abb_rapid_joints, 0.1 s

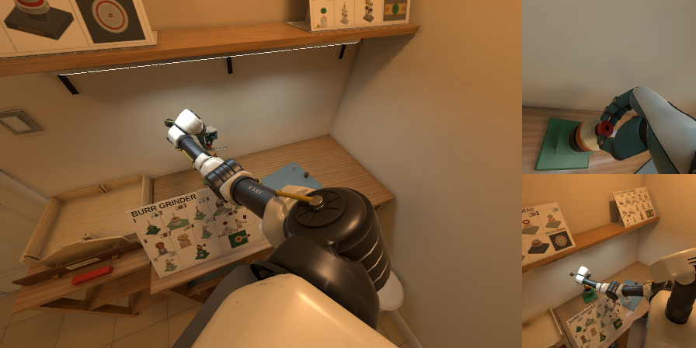R joints 54 14 40 -22 -72 57, 637 -462 225, 0 0 -100, 44 -90 0, 19, tips 15 29 124, 24 63 125, 6 63 125, -10 40 59, -21 40 53. Torso joints 442. Base. Head -55 49. Camera 39 -68 773, 38 -54 -75, -82 -58 0
MoveAbsJ [53.9,13.8,39.5,-22.2,-72.1,56.9], vmax, fine, tool0;
g_MoveTo 19.2;
Set_thumb [15.2,29.0,124.2];
Set_index [23.9,63.0,125.4];
Set_middle [6.1,63.5,125.3];
Set_ring [-10.0,39.6,58.9];
Set_little [-21.1,39.8,53.3];
Set_torso [442.2];
Set_base [0.0,0.0,0.0];
Set_head [-54.7,48.5];

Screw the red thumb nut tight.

MoveAbsJ [57.5,12.9,32.3,-26.1,-72.8,64.6], vmax, fine, tool0;
g_MoveTo 22.3;
Set_thumb [15.2,27.0,124.2];
Set_index [23.9,66.0,125.4];
Set_middle [6.0,66.5,125.3];
Set_ring [-9.0,39.7,60.2];
Set_little [-20.9,39.9,54.8];
Set_base [-0.1,0.0,0.0];
